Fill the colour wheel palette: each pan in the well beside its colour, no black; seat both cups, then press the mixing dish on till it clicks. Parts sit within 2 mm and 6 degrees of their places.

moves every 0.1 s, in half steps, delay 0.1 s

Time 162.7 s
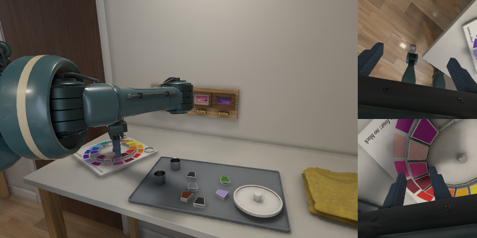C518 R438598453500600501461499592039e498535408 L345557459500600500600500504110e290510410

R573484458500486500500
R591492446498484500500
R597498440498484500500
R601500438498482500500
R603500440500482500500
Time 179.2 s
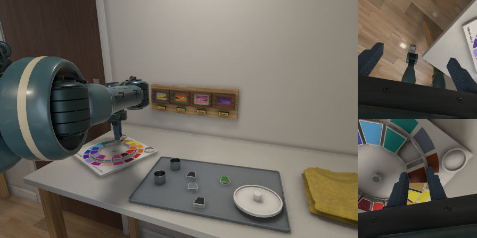C518 R429599491499600499501501600030e465536425 L345557459500600500600500504110e290510410

hold
hold
hold
R498510500498500502500
R498522498
R498522498
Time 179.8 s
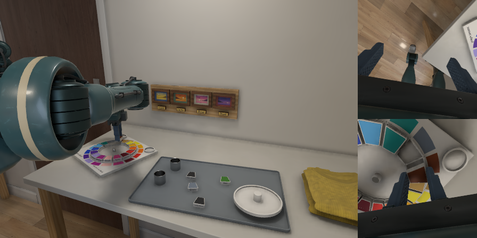C518 R429601491499600499501501600030e465536425 L345557459500600500600500504110e290510410

R500514500
R500510500
R498508500
R500506500
hold
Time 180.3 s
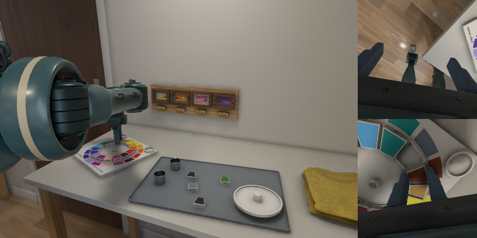C518 R429604490499600499501501600030e464538425 L345557459500600500600500504110e290510410

R500502500
hold
R500502500500500500509
hold
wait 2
R500496500
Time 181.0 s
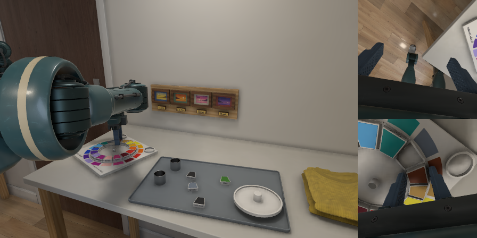C518 R429605490499600499501501600039e464538425 L345557459500600500600500504110e290510410

R500484500
R502470498
R508466492
R520470480
R541476457
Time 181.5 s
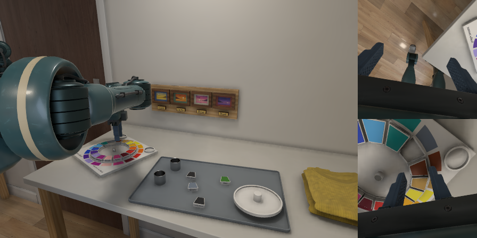C518 R430599489499600499501501600039e466536424 L345557459500600500600500504110e290510410

R562484434
R578494416498500502500
R586498408
R590500406
R590502404
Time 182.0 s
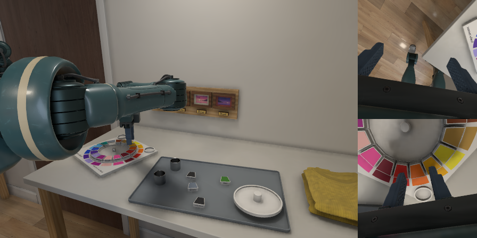C518 R449595470499600500500500600039e493533412 L345557459500600500600500504110e290510410

R588502406498498500500
R588500406
R590500406
R590502406
R588502408
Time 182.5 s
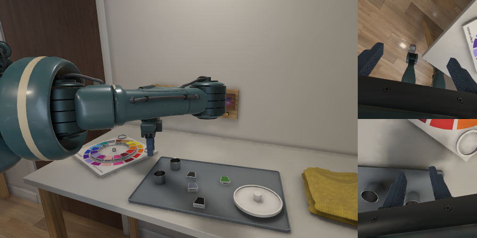C518 R474595444499600500500500600039e515531386 L345557459500600500600500504110e290510410

R588500408
R588500408
R586502408
R580504414
R572506424
